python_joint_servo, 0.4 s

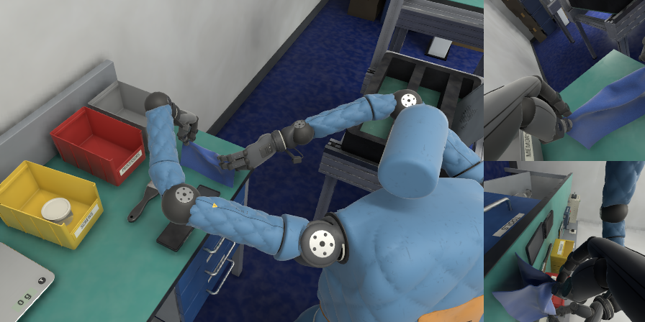R joints 130 -15 -108 78 -150 -1 -157, 500 345 98, 58 65 -49, -68 72 16, 18, tips 21 34 125, 24 47 117, 6 91 125, -17 91 121. L joints -40 115 67 72 122 -75 -42, 623 456 90, -5 5 -100, -69 72 7, 0, tips 16 -42 122, 24 -55 125, 6 -54 124, -13 -50 121. Torso joints 141. Camera -278 590 978, 64 -23 -73, -30 -95 3
right.servo_j([2.272, -0.264, -1.884, 1.369, -2.610, -0.019, -2.743])
right.gripper.move(0.018)
right.move_thumb(0.021, 0.034, 0.125)
right.move_index(0.024, 0.047, 0.117)
right.move_middle(0.006, 0.091, 0.125)
right.move_ring(-0.017, 0.091, 0.121)
left.servo_j([-0.704, 2.010, 1.166, 1.263, 2.130, -1.307, -0.730])
left.gripper.move(0.000)
left.move_thumb(0.016, -0.042, 0.122)
left.move_index(0.024, -0.055, 0.125)
left.move_middle(0.006, -0.054, 0.124)
left.move_ring(-0.013, -0.050, 0.121)
torso.move(0.141)

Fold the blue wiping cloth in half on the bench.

right.servo_j([2.115, -0.157, -1.827, 1.389, -2.660, -0.055, -2.805])
right.gripper.move(0.004)
right.move_thumb(0.023, 0.044, 0.122)
right.move_index(0.023, 0.042, 0.114)
right.move_middle(0.006, 0.090, 0.125)
left.servo_j([-0.738, 2.138, 1.131, 1.211, 2.109, -1.306, -0.676])
left.move_thumb(0.020, -0.061, 0.113)
left.move_index(0.023, -0.040, 0.118)
left.move_middle(0.006, -0.049, 0.121)
